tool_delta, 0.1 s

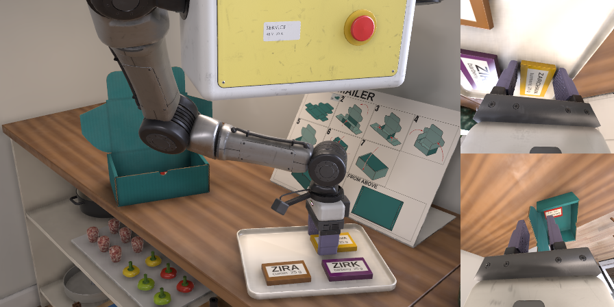R -36 353 1291, -1 100 -1, 23 -1 -97, 34. L 194 579 899, 1 100 0, -12 0 99, 65. Base. Camera 1402, 0 39 92, 100 0 0

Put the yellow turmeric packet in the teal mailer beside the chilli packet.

R500500500 L500500501500500500500 B500500500
